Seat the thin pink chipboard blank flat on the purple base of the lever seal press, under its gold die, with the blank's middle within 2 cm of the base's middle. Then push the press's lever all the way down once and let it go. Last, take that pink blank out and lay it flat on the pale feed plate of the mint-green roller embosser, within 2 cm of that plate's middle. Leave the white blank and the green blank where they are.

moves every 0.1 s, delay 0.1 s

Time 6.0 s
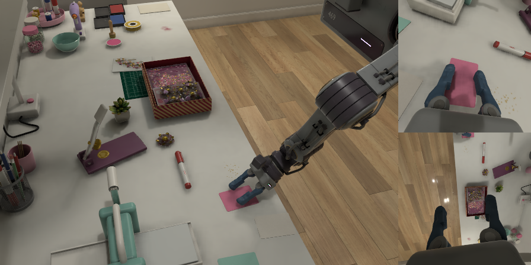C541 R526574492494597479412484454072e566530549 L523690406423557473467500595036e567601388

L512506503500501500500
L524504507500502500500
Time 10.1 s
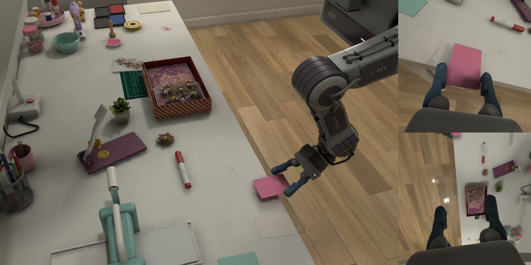C541 R526574492494597479412484454072e566530549 L553686414421558477472500596062e560603406

L478450494
L475450494
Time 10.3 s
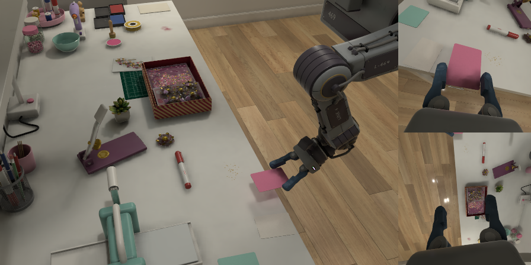C541 R526574492494597479412484454072e566530549 L550679414422558477472500596062e559596404

L477456494
L481464496
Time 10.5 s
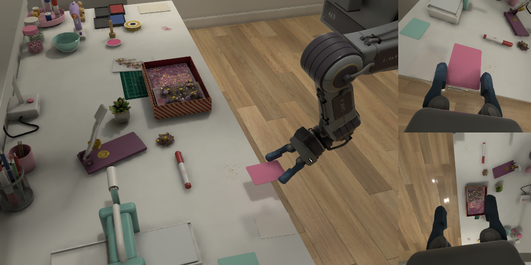C541 R526574492494597478412484454072e566530549 L545669412422558477472501596062e561584396

L487475498
L492486499
